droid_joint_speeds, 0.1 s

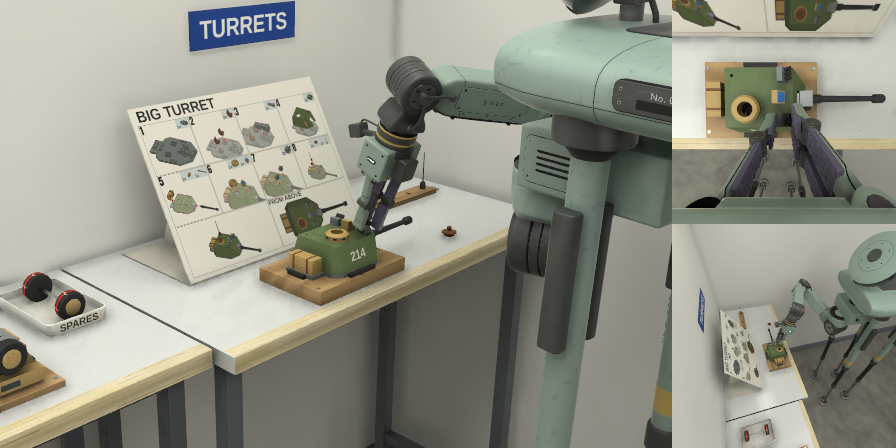R joints 70 101 -61 138 -79 92 65, 585 17 102, 34 4 -94, 11 -99 0, 18. Torso joints 591. Base. Camera -461 989 612, 71 -61 -34, -65 -76 2

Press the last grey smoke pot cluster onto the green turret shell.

[0.02, -0.01, -0.01, 0.01, -0.01, 0.00, -0.01, 1.00, 0.000, 0.000, 0.000, 0.00]
